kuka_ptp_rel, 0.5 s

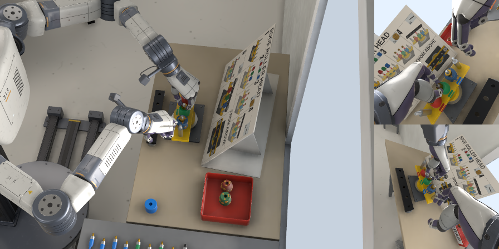R joints 93 33 -88 102 -105 60 -150, 565 -20 137, 0 0 -100, 73 68 0, 46, tips 15 16 124, 24 78 126, 7 77 125, -10 40 66, -22 39 59. L joints 72 38 -66 96 60 -71 29, 627 120 104, 0 0 -100, -90 43 0, 6, tips 15 -32 124, 16 -60 126, 6 -45 62, -10 -43 56, -22 -42 51. Torso joints 660. Base. Camera 798 -1005 1768, -8 53 -84, 99 13 -1

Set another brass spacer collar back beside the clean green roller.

R: GRIP(46.9)
L: PTP_REL {A1 1.29, A2 0.19, A3 -0.85, A4 -0.03, A5 0.90, A6 0.04, A7 0.28}
L: GRIP(13.9)
L: SET_thumb({thumb_x -1.1, thumb_y 15.8, thumb_z 2.5})
L: SET_index({index_x -1.8, index_y -16.2, index_z 3.2})
L: SET_middle({middle_x 0.0, middle_y 0.0, middle_z 1.0})
